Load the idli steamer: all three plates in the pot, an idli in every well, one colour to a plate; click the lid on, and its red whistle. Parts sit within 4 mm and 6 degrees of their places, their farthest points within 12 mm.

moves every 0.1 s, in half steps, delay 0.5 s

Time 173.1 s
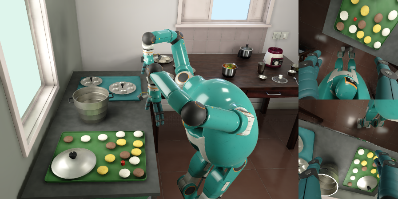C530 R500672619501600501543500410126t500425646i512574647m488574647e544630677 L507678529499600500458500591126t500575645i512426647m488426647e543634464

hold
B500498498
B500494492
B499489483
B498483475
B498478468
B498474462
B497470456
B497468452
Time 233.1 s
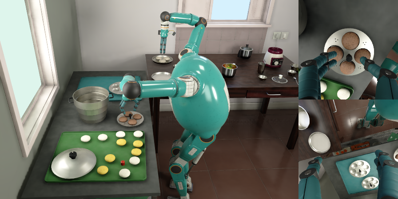C530 R529672745501600500485500401126t500425646i512574647m488574647e597630769 L470735628498600503591500541057t500538645i512464646m488463647e479657554

hold
L500514500t500492500i500508500m500508500
L503528499t500488500i500512500m500512500
L503534499t500488500m500512500
L503530499t500498500i500502500m500502500
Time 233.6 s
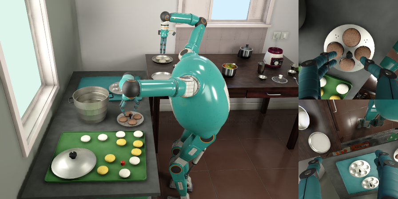C530 R529672745501600500485500401126t500425646i512574647m488574647e597630769 L470735627500600500590500543057t500538645i512464646m488463647e479657555

L502518501t500497499i500502500m500503499
Lt500499500i500500501m500501500
Lt500495499i500503500m500504499
hold
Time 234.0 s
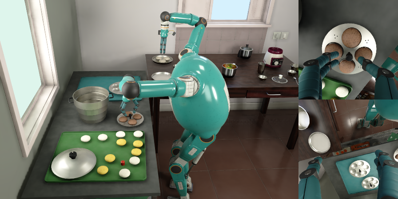C530 R529672745501600500485500401126t500425646i512574647m488574647e597630769 L471740627500600500590500543038t500528645i512473646m488473647e478660555

Lt500497500i500504500m500503500
Lt500497501i500505500m500504501
Lt500497501
Lt500496500i500505500m500504500
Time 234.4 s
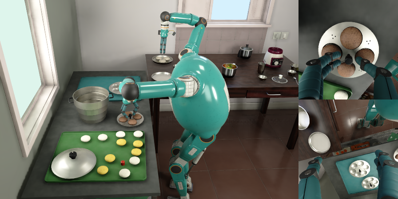C530 R529672745501600500485500401126t500425646i512574647m488574647e597630769 L471742627500600500590500543034t500526645i512475647m488475646e478661556

Lt500495500i500505500m500506500
Lt500495500i500505500m500506500
Lt500496500i500505500m500505500
Lt500501500i500505500m500506500
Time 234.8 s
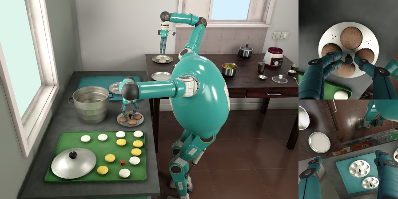C530 R529672745501600500485500401126t500425646i512574647m488574647e597630769 L471742627500600500590500543026t500522645i512479647m488479647e478661556

Li500505500m500506500
Li500505500m500501500
Li500505500
Li500505500
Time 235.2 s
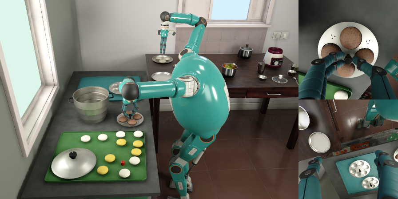C530 R529672745501600500485500401126t500425646i512574647m488574647e597630769 L471742627500600500590500543015t500517645i512485647m488485647e478661556

Li500505500
Lt500496499i500503499m500504499
Lt500488496i500508496m500510496
Lt500485494i500509495m500512495
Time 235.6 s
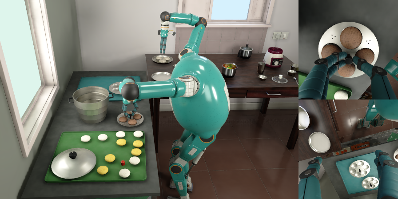C530 R529672745501600500485500401126t500425646i512574647m488574647e597630769 L471742627500600500590500543013t500519646i512490647m488487647e478661556

L500498500t500485494i500510495
L499484497500498500500t500484493i500512494m500513495e504484495
L498466490500494500500t500481491i500514493m500515493e510474489
L497450474500486500500i500513493e521470470
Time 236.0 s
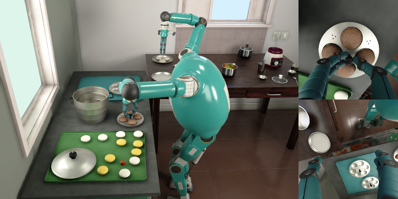C530 R529672745501600500485500401126t500425646i512574647m488574647e597630769 L471742627500600500590500543010t500518645i512493647m488489646e478661556

L494442457500476500500i500514493m500516493e531468457
L491444445500468500500t500479490i500515492m500518492e540468448
L491458438500466500500t500476488i500517491m500520490e543476447
L490464436500464500500t500474486i500519490m500522489e545482446
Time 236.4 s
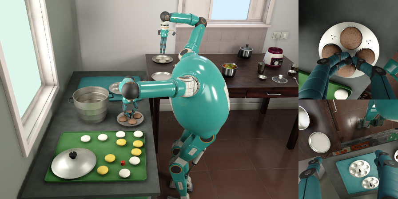C530 R529672745501600500485500401126t500425646i512574647m488574647e597630769 L471739626500600500590500545007t500516645i512494646m488489646e479658555

L490468436498464499500m500523489e544484452
L489470438498464499500e545484457
L489472438500464500500
L491478438500464500500
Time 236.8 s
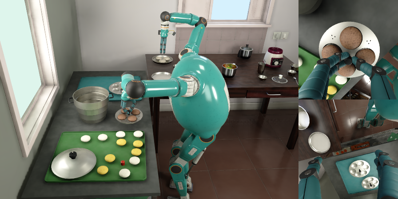C530 R529672745501600500485500401126t500425646i512574647m488574647e597630769 L469727615499600500578500563007t500515644i512494645m488489646e487652544

L490474436498464499500
L490472436498466499500
L489472438500466500500
L489472438500464500500
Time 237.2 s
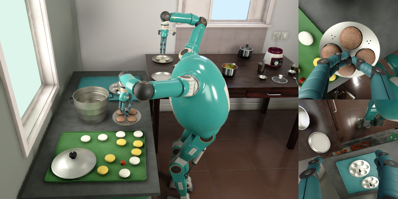C530 R529672745501600500485500401126t500425646i512574647m488574647e597629769 L467721600500600500557500582006t500515644i512495645m488489646e497649533

L491474438498464499500
L489474438497464501500
L489472438499464502500
L492472437500464500500
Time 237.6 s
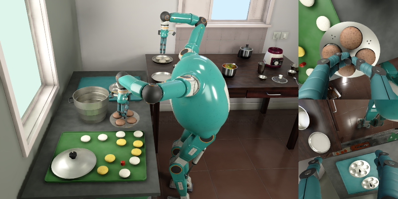C530 R529672745501600500485500401126t500425646i512574647m488574647e597629769 L465715586500600500533500594006t500515644i512495645m488489646e508648525

L492472437498464499500
L489474438498466499500
L489474438500466500500t500475487i500518491m500524488
L489472438500464500500
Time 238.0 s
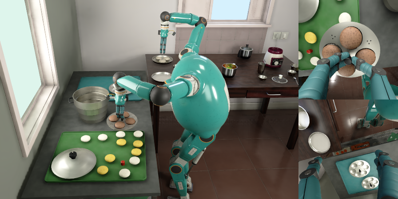C530 R529672745501600500485500401126t500425646i512574647m488574647e597629769 L462709572500600500505500600006t500515644i512495645m488489646e517647520

L491472438497464501500
L491474438497464501500
L489472438500464500500
L489472438500464500500
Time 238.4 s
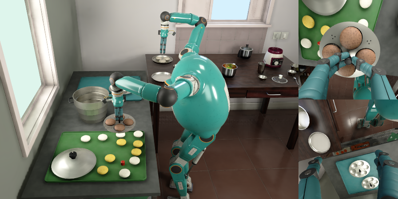C530 R529672745501600500485500401126t500425646i512574647m488574647e597629769 L460704558500600500478500598006t500515644i512495645m488489646e523647518

L489474438500466500500
L492476441498468499500
L492478450497472501500
L495482464499478502500
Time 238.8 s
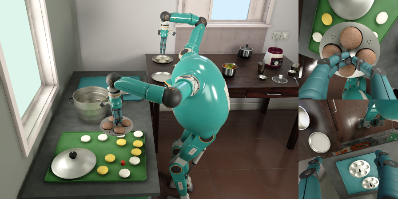C530 R529672745501600500485500401126t500425646i512574647m488574647e597629769 L458698544500600500452500588006t500515644i512495646m488489646e527647516

L496488476500486500500
L499494488498494499500
hold
hold
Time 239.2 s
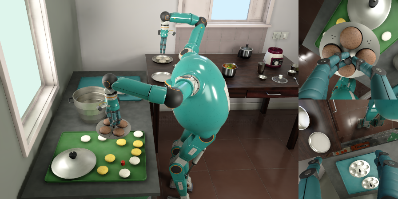C530 R529672745501600500485500401126t500425646i512574647m488574647e597629769 L456693531500600500432500573006t500515644i512495646m488489646e528647516

hold
hold
B500500497
B500499488
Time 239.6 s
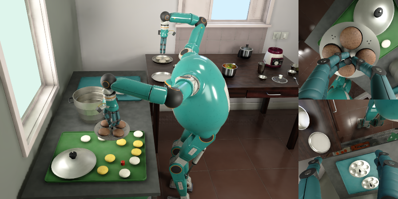C530 R529672745501600500485500401126t500425646i512574647m488574647e597629769 L455691528500600500427500569006t500515644i512495646m488489646e528647516

Li500517491m500524487 B501498476
B501497463
B502496452
B502495443
B502494436
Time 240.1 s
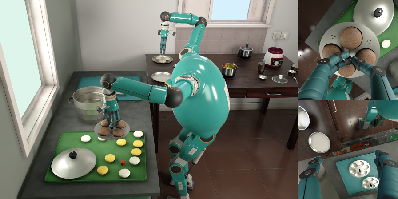C530 R530672745501600500484500401126t500425646i512574647m488574647e599629769 L455691529500600500428500569006t500515644i512495646m488489646e526647517

B502494429
B502494427
B502494426
B502494428
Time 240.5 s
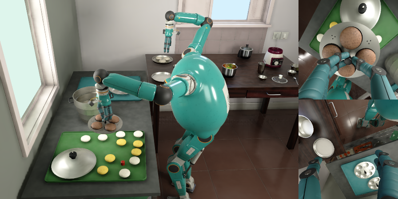C530 R542672752501600500472500404126t500425646i512574647m488574647e616629766 L441691546500600500437500578006t500515644i512495646m488489646e508647527

B502494430
B502495435
B502495443
B501496453
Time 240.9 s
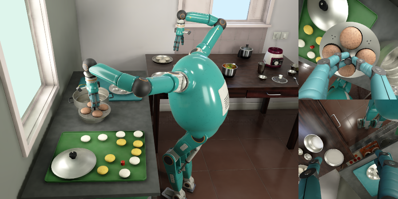C530 R566672759501600500452500412126t500425646i512574647m488574647e641629757 L422691581500600500456500590006t500515644i512495646m488489646e483647548

B501497464
Lm500525486 B501498475
B500499488
hold
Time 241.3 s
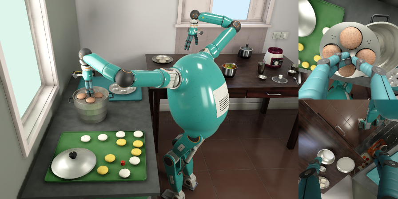C530 R589672761501600499435500424126t500425646i512574647m488574647e662629744 L411691617500600499475501597006t500515644i512495646m488489646e465647571

hold
hold
hold
L496508509500502500500
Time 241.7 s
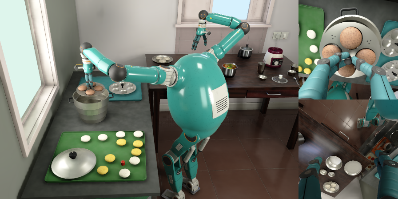C530 R600672761501600499427500431126t500425646i512574647m488574647e669629737 L409691635500600499485501599006t500515644i512495646m488489646e459647581

L491516516
L491522514500502500500
L495520507502502500500
L498512502
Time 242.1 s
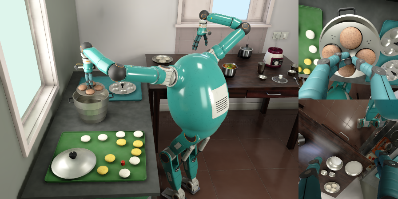C530 R600672760501600500427500431126t500425646i512574647m488574647e669629738 L409691634500600500485500599006t500515644i512495646m488489646e459647580

hold
hold
hold
L502510498
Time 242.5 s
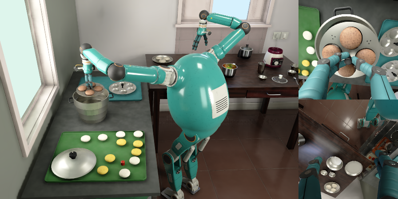C530 R600672760501600499427500431126t500425646i512574647m488574647e669629738 L408695637500600500486500599006t500515644i512495646m488489646e458647582

L503526493
L504542489
L504552489
L503558493502500502500
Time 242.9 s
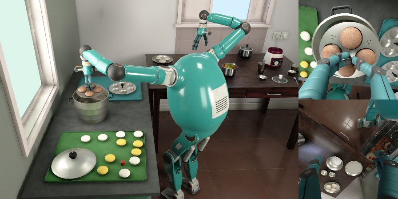C530 R600672760501600499427500431126t500425646i512574647m488574647e669629738 L407696637500600500487500599006t500515644i512495646m488489646e458647582

L502562498
L500564498
L500560500
L502550500i500516492
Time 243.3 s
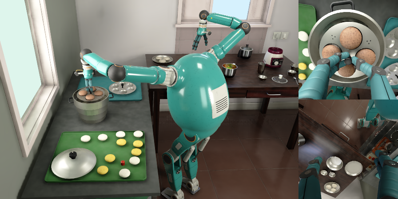C530 R600672760501600499427500431126t500425646i512574647m488574647e669629738 L408705635500600500487500599006t500515644i512495646m488489646e459648580

L502538500
L503524495
L503516493
L503514493
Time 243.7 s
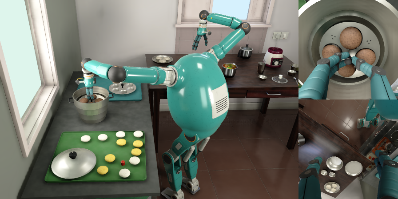C530 R600672760501600499427500431126t500425646i512574647m488574647e669629738 L408719635500600501487499599006t500515644i512495646m488489646e459649580

L502516498
L500510500
hold
Lm500526485
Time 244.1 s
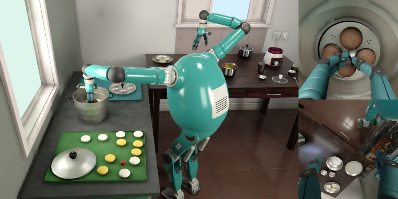C530 R600672760501600499427500431126t500425646i512574647m488574647e669629738 L409726634500600501487499599006t500515644i512495646m488489646e458650580

hold
L500500500
L500508500498500498500
L498520502495500497500
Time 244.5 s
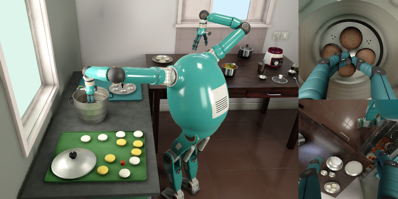C530 R600672760501600499427500431126t500425646i512574647m488574647e669629738 L409728634500600501487499599006t500515644i512495646m488489646e458650580

L498526502495500497500
L499528504495500497500
L499524504496500499500
L498520502496500499500
L500510500
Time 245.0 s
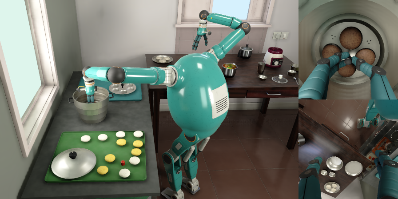C530 R600672760501600499427500431126t500425646i512574647m488574647e669629738 L408731634501600500487501599006t500515644i512495646m488489646e457651582

hold
hold
hold
L500506500t500487495i500508497m500514494
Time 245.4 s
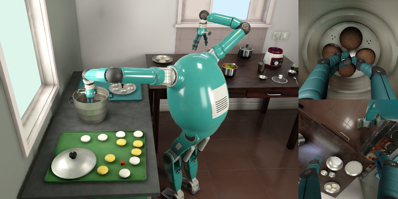C530 R600672760501600499427500431126t500425646i512574647m488574647e669629738 L408736635502600496487504599006t500515644i512495646m488489646e454653585

Lt500501500i500501500m500501500
Lt500502500i500499500m500499500
Lt500502500i500497500m500497500
Lt500503500i500496500m500496500
Lt500508500i500486500m500490500
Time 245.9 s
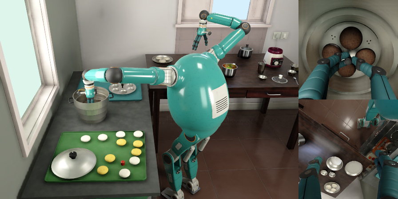C530 R600672760501600499427500431126t500425646i512574647m488574647e669629738 L408736635502600496487504599006t500515644i512495646m488489646e454653585

Lt500516500i500478500m500483500
Lt500511501i500481501m500487500
Lt500505501i500488501m500492500
Li500496501
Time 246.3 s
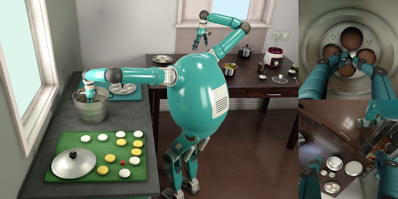C530 R600672760501600499427500431126t500425646i512574647m488574647e669629738 L408737635502600496487504599012t500519645i512492646m488486646e454653585

L500490500
L500474500
L500452502t500499500
L500428502
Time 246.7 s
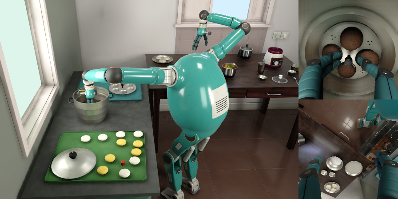C530 R600672760501600499427500431126t500425646i512574647m488574647e669629738 L408737635502600496487504599041t500531645i512473646m488472646e454653585

L500412500
L498402500
L498402502500502500500
L498412509500504500500
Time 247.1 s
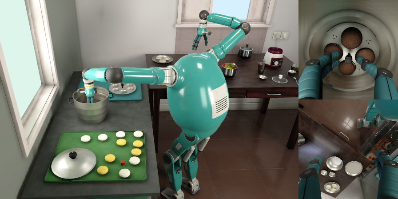C530 R600672760501600499427500431126t500425646i512574647m488574647e669629738 L408731635502600496487504599041t500530646i512472647m488472646e455652584

L496432526500510502500
L492454553503522503500
L486474573503530505500e476496547
L486490581504534507500e475496551
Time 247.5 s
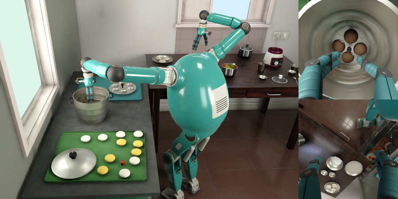C530 R600672760501600499427500431126t500425646i512574647m488574647e669629738 L408710635502600496487504599040t500529646i512472647m488472646e457649582

L486496585506534509500e477498550
L486506583506534507500e477502552
L484508584506534507500
L484510584506534509500
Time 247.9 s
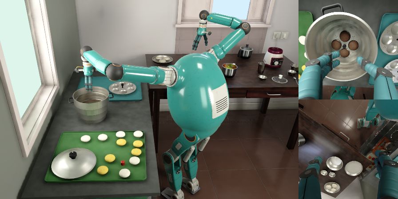C530 R600672760501600499427500431126t500425646i512574647m488574647e669629738 L406699645499600498502502600040t500529646i512472647m488472646e454648589

L486510583506536509500
L486508583506536509500
L486510581506534509500
L486512581506534507500
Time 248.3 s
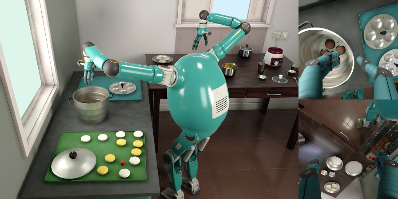C530 R600672760501600500427500431126t500425646i512574647m488574647e669629738 L403699664493600503528499596040t500529646i512472647m488472646e448648601

L486516581506534507500
L485526579506532509500
L488540573506530509500
L490556564506528507500
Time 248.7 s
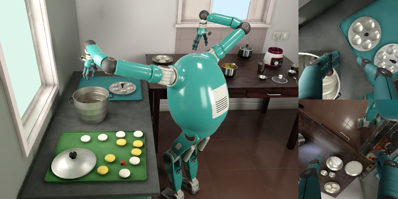C530 R600672760501600499427500431126t500425646i512574647m488574647e669629738 L400701683488599509553498585040t500529646i512472647m488472646e445651613

L491566551505522505500e496528538
L492572537503516503500e498528529
L495572524503510503500
L497574513500506502500
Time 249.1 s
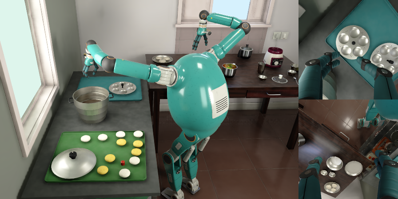C530 R600672760501600499427500431126t500425646i512574647m488574647e669629738 L397707701486598517573499569040t500529646i512472647m488472646e443655627

L499566506
L501548504
L500528502502500502500
L500512500
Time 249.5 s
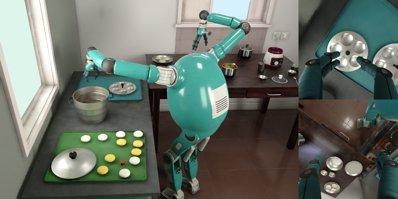C530 R600672760501600499427500431126t500425646i512574647m488574647e669629738 L395722710485597521581500558040t500529646i512472647m488472646e442662634

L500502498500500500500
hold
hold
L497512495t500495500i500505500m500504500
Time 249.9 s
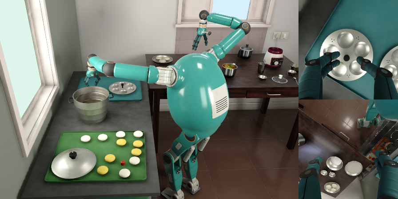C530 R600672760501600499427500431126t500425646i512574647m488574647e669629738 L395733711485597521582500557040t500529646i512472647m488472646e442667635

L495524489
L496530491m500504500
L497526497t500497499i500503499
L500518500t500491498i500507498m500507499
Lt500499500i500501500m500501500
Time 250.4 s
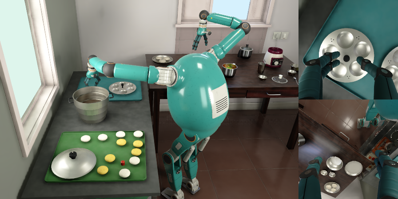C530 R600672760501600499427500431126t500425646i512574647m488574647e669629738 L395734711485597521582500557040t500529646i512472647m488472646e442668635

Lt500501501
Lt500504501i500497501
Lt500497500i500503500m500503500
Lt500495500i500505500
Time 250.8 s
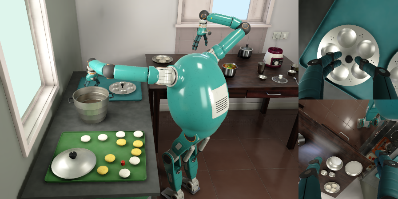C530 R600672760501600499427500431126t500425646i512574647m488574647e669629738 L394740709485597521582500557030t500524645i512477646m488476646e442671635

hold
Lt500496500i500505500m500504500
Lt500495500i500505500m500504500
Lt500495500i500505500
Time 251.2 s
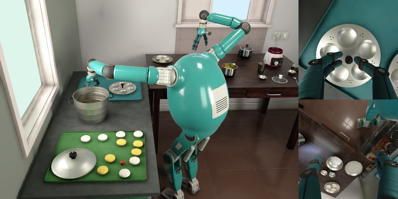C530 R600672760501600499427500431126t500425646i512574647m488574647e669629738 L394740710485597521582500557028t500523645i512478647m488478646e442671635

Lt500495500i500505500m500504500
Lt500499500i500505500m500504500
Lt500501500i500502500m500499500
Lt500490496i500507497m500506498
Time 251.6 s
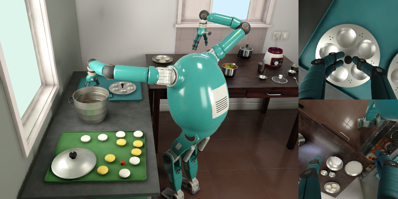C530 R600672760501600499427500431126t500425646i512574647m488574647e669629738 L394740710485597521582500557016t500517645i512484647m488482646e442671635

Lt500479490i500513494m500513495
Lt500476488i500516492m500516493
L500496500t500483492i500512495m500513495
L502484500t500483492i500513495m500515495
L510468498i500513494m500515494
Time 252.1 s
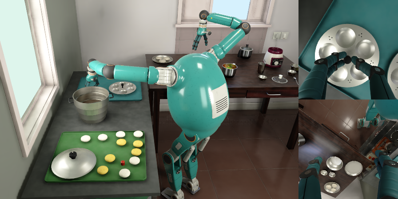C530 R600672760501600499427500431126t500425646i512574647m488574647e669629738 L394740710485597521582500557011t500515646i512488647m488484646e442671635

L533458491t500482491i500514494
L555458481t500481490i500515493m500516493
L578472474t500478488i500516492m500518492
L594488472500502500500t500476487i500518491m500520491
